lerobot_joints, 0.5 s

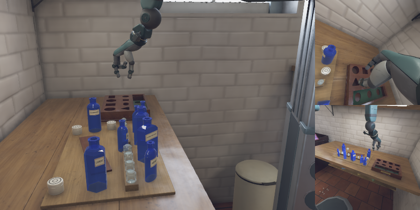R joints 11 63 112 -32 0, 557 -78 994, 0 0 -100, 98 -18 0, 22, tips 15 21 125, 15 72 126, 6 44 74. Torso joints 947. Camera 145 840 1159, 28 -92 -28, -96 -29 0
{"j1.pos": 10.7, "j2.pos": 62.9, "j3.pos": 111.9, "j4.pos": -32.0, "j5.pos": -0.2, "grip.pos": 23, "thumb_x.pos": 15.4, "thumb_y.pos": 21.4, "thumb_z.pos": 124.7, "index_x.pos": 15.5, "index_y.pos": 71.9, "index_z.pos": 125.7, "middle_x.pos": 6.2, "middle_y.pos": 44.1, "middle_z.pos": 74.5, "t1.pos": 947.0}

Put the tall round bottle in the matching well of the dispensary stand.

{"j1.pos": -1.6, "j2.pos": 68.6, "j3.pos": 100.8, "j4.pos": -26.4, "j5.pos": 0.0, "grip.pos": 22, "thumb_x.pos": 15.3, "thumb_y.pos": 21.7, "thumb_z.pos": 124.7, "index_x.pos": 15.4, "index_y.pos": 72.1, "index_z.pos": 125.7, "middle_x.pos": 6.2, "middle_y.pos": 44.1, "middle_z.pos": 74.5, "t1.pos": 947.0}
